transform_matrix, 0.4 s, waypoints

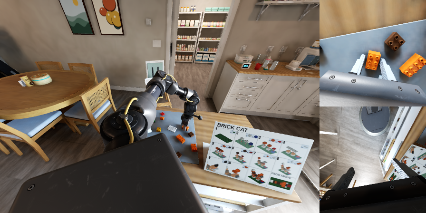R 365 -129 369, 0 0 -100, 0 100 0, 110. L 491 515 25, 0 0 -100, -82 -58 0, 44. Base. Head 67 39. Camera 84 79 691, 30 72 -63, 92 -39 0
right matrix: -1.000 0.000 0.000 0.365 0.000 1.000 0.000 -0.129 0.000 0.000 -1.000 0.369; gripper: 0.110
left matrix: 0.576 -0.818 0.003 0.491 -0.818 -0.576 0.001 0.515 0.001 -0.003 -1.000 0.025; gripper: 0.044
base: 0.000 0.000 0.000
head: 1.171 0.679

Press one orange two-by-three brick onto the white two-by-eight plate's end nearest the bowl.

right matrix: -1.000 0.000 0.000 0.364 0.000 1.000 0.000 -0.129 0.000 0.000 -1.000 0.369
left matrix: 0.572 -0.820 0.002 0.491 -0.820 -0.572 0.001 0.516 0.000 -0.002 -1.000 0.026; gripper: 0.000
